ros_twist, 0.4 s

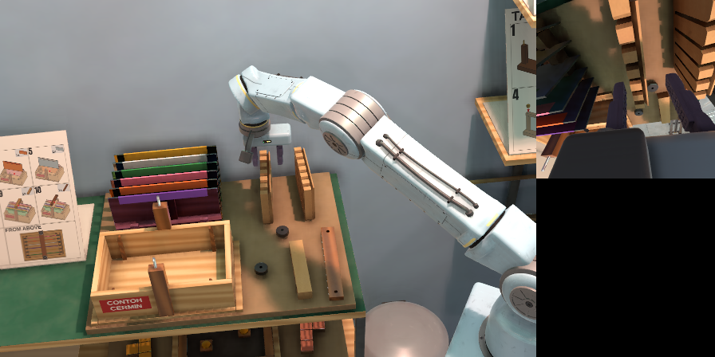R 717 -211 152, 0 0 -100, -88 -48 -1, 44. Base. Camera 40 873 1218, 39 -64 -66, -88 -46 -7

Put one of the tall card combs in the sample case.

twist: {linear: {x: 0.000, y: 0.001, z: -0.017}, angular: {x: 0.00, y: 0.01, z: -0.01}}
gripper: {position: 0.044}
cmd_vel: {linear: {x: 0.000, y: 0.000}, angular: {z: 0.000}}
